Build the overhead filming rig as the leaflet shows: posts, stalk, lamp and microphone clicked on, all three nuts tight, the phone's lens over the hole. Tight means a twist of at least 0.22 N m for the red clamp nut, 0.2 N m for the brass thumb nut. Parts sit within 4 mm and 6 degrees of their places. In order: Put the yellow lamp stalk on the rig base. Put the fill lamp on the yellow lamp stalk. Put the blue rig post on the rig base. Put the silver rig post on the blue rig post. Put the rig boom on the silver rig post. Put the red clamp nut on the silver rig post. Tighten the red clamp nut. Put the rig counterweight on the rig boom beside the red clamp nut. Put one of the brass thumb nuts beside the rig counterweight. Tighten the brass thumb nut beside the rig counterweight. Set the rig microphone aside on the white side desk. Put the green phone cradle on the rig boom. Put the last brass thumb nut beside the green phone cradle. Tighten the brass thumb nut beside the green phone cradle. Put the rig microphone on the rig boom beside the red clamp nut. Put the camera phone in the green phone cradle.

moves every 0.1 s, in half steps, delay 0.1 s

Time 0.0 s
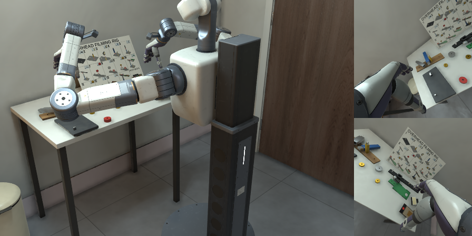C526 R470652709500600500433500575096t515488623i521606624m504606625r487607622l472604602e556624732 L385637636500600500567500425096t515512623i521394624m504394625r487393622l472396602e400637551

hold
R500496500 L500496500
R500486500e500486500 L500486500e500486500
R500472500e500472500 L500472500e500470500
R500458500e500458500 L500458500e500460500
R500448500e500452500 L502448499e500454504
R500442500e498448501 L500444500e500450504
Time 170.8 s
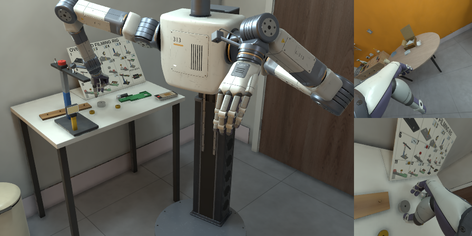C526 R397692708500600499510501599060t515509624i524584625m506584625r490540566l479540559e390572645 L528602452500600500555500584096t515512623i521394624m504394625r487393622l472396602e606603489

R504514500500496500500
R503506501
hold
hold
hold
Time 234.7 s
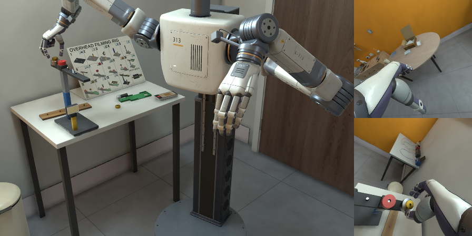C526 R357627675500600500408500461042t515519625i524576626m506576625r490540566l479539559e402541622 L528602451500600500555500584096t515512623i521394624m504394625r487393622l472396602e606603489

R500458500
R500472500
R500486500
hold
hold
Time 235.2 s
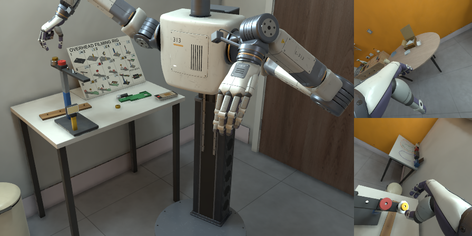C526 R357619675500600500408500461042t515518625i524576626m506576625r490540566l479539559e404539619 L528602451500600500555500584096t515512623i521394624m504394625r487393622l472396602e606603489

hold
B501504500
B504515500
B509530500
B512544500
B514554500
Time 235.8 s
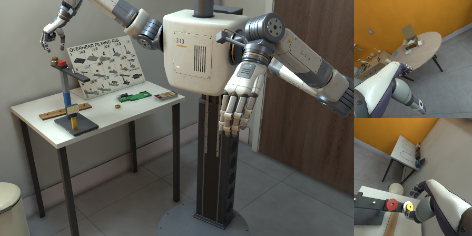C526 R362620669501600499408500461042t515518625i524576626m506576625r490540566l479539559e408539615 L533601446500600499555500584096t515512623i521394624m504394625r487393622l472396602e610603484

B515556500
B515554500
B513548500
R493504505 B510536499
B506522499
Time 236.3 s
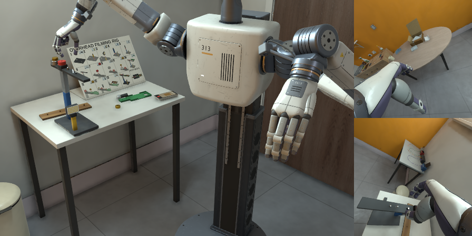C526 R383619646500600500408500461043t515518625i524576626m506576625r490540566l479539559e428538593 L554602423500600500555500584096t515512623i521394624m504394625r487393622l472396602e630603462

B502508498
B500500490
B500498475
B500499458
B500500445
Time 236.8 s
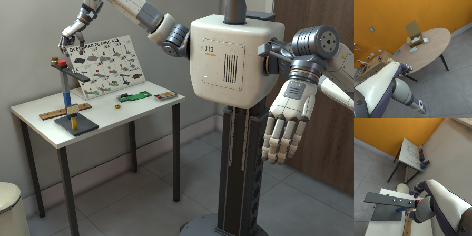C526 R388620653500600500406500466043t515518625i524576626m506576625r490540566l479539559e432539592 L548602421500600500559500581096t515512623i521394624m504394625r487393622l472396602e630603455

B500501435
B500501429
B500500428
B500500431
B500500439
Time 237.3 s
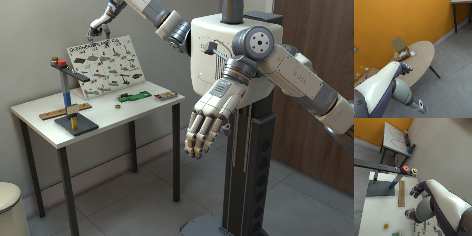C526 R412619691500600500401500490043t515518625i524576626m506576625r490540566l479539559e439539621 L510602427500600500577500564096t515512623i521394624m504394625r487393622l472396602e599603441

B500500449
B500500463
B500500480
hold
hold
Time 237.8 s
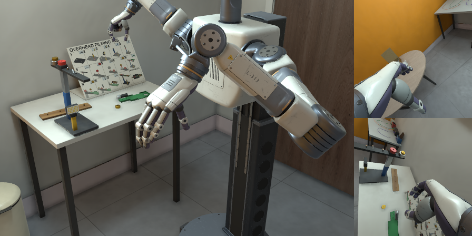C526 R429619710500600499400500504043t515518625i524576626m506576625r490540566l479539559e448539639 L489602435500600500585500552096t515512623i521394624m504394625r487393622l472396602e576603435

hold
hold
hold
hold
R492510501501508491500t500505500i500498500m500499500
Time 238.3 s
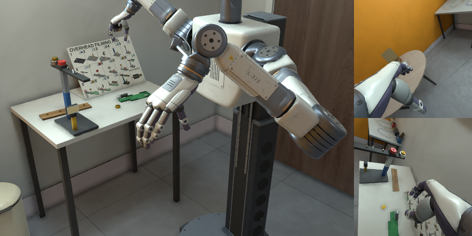C526 R429619709500600500400500504043t515518625i524576626m506576625r490540566l479539559e448539639 L489602434500600500585500553096t515512623i521394624m504394625r487393622l472396602e576603435

R483524500504518482500t501515497i499493499m500494498r500500498l500500499
R472542500509530471500t501507499i499497500m500497500r499500500l501500500
R466558500510538464500t501514497i499493499m500493499r500500498l500500498
R463576503512546464500t500493501i500501500m500500501r500500501l500500501
R465592509515550467500i501501500
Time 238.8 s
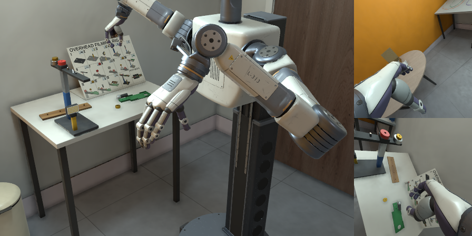C526 R424629710522598502406520526023t516531623i523570625m506570625r490540565l479539558e439547631 L489602434500600500585500553096t515512623i521394624m504394625r487393622l472396602e576603435

R469606516516552473500
R473618520516554479500
R483624528516552490500
R489626534516550496500
R500624540512548504500
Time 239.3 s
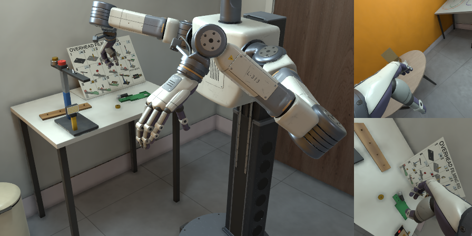C526 R419657715540592500432530567035t515522624i524572625m506572625r490540566l478539560e427574624 L489602434500600500585500553096t515512623i521394624m504394625r487393622l472396602e576603435

R507620547507544508500
R514616555505542513500
R517608558502540518500
R520590554499536520500
R522570547498528518500
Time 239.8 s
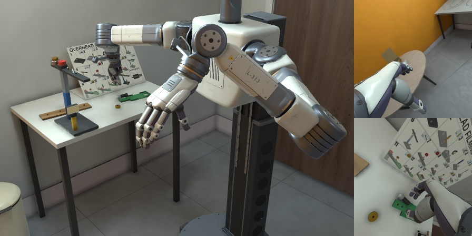C526 R421686727530595490459522589035t515522624i524572625m506572625r490540566l478539560e427598636 L489602434500600500585500553096t515512623i521394624m504394625r487393622l472396602e576603435

R514544533499518513500
R509524518499510509500
R503510509
R501506504499502503500
hold
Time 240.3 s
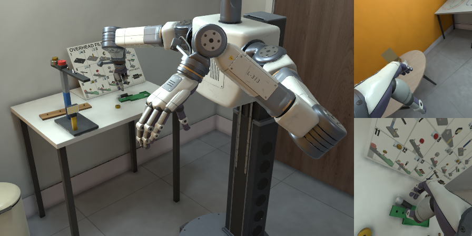C526 R423695733521597486468520593035t515522624i524572625m506572625r490540566l478539560e431604646 L489602434500600500585500553096t515512623i521394624m504394625r487393622l472396602e576603435

hold
hold
R501516497
R503532497
R503540497
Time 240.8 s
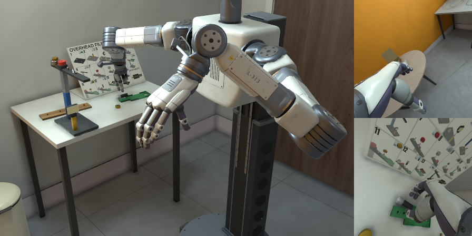C526 R423697733520597485468521593035t515522624i524572625m506572625r490540566l478539560e432605647 L489602434500600500585500553096t515512623i521394624m504394625r487393622l472396602e576603435

R502534499500502500500
R501530497
R504524499
R502514499
hold
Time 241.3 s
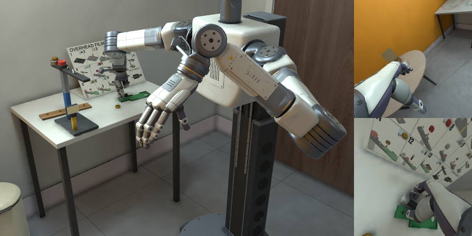C526 R424705732520597485469521593035t515522624i524572625m506572625r490540566l478539560e433610648 L489602434500600500585500553096t515512623i521394624m504394625r487393622l472396602e576603435

hold
Rt500505500i500496500m500495500
hold
Ri500496500m500495500
Rt500504500i500496500m500495500
Rt500503500i500496500m500495500
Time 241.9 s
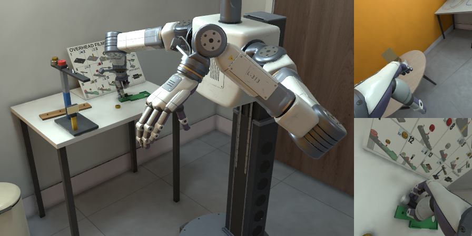C526 R424705732520597485469521593026t515526624i524568625m506567625r490540566l478539560e433610649 L489602434500600500585500553096t515512623i521394624m504394625r487393622l472396602e576603435

Rt499503500i500496500m500495500
Rt499504500i500496500m500495500
Ri500496500m500495500
Rt500499500i500496500m501500500
Ri500495500m500500499
